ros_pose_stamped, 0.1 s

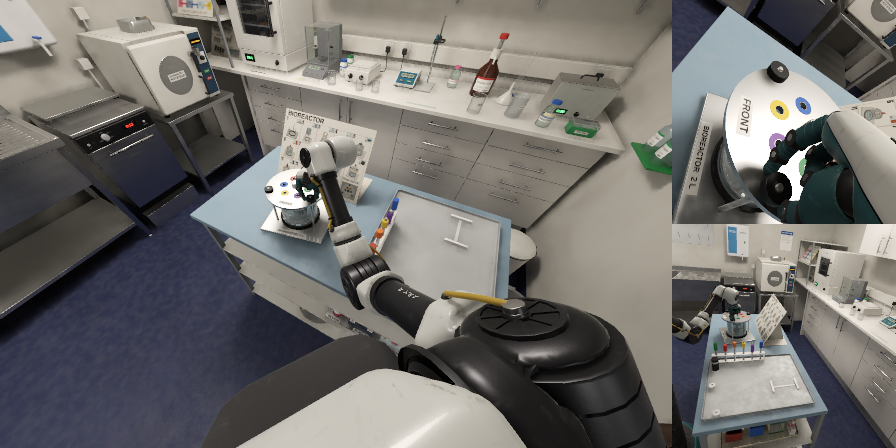R 588 -187 182, 0 0 -100, 89 46 0, 4, tips 1 33 124, 29 59 125, 6 45 70, -10 42 62, -22 41 56. Base. Head -25 50. Camera 62 -36 688, 58 -27 -77, -42 -91 0
pose: {position: {x: 0.5877, y: -0.1870, z: 0.1822}, orientation: {x: -0.521, y: -0.854, z: 0.000, w: 0.000}}
gripper: {position: 0.0036}
thumb: {thumb_x: 0.0006, thumb_y: 0.0335, thumb_z: 0.1238}
index: {index_x: 0.0285, index_y: 0.0592, index_z: 0.1252}
middle: {middle_x: 0.0063, middle_y: 0.0448, middle_z: 0.0699}
ring: {ring_x: -0.0097, ring_y: 0.0420, ring_z: 0.0616}
little: {little_x: -0.0218, little_y: 0.0409, little_z: 0.0560}
base: {forward: 0.0000, left: 0.0000, turn_left: 0.000}
head: {pan: -0.437, tilt: 0.871}

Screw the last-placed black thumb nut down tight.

pose: {position: {x: 0.5877, y: -0.1873, z: 0.1819}, orientation: {x: -0.521, y: -0.854, z: 0.000, w: 0.000}}
gripper: {position: 0.0000}
thumb: {thumb_x: 0.0088, thumb_y: 0.0383, thumb_z: 0.1236}
index: {index_x: 0.0225, index_y: 0.0532, index_z: 0.1222}
middle: {middle_x: 0.0063, middle_y: 0.0448, middle_z: 0.0691}
little: {little_x: -0.0209, little_y: 0.0410, little_z: 0.0552}
head: {pan: -0.435, tilt: 0.872}
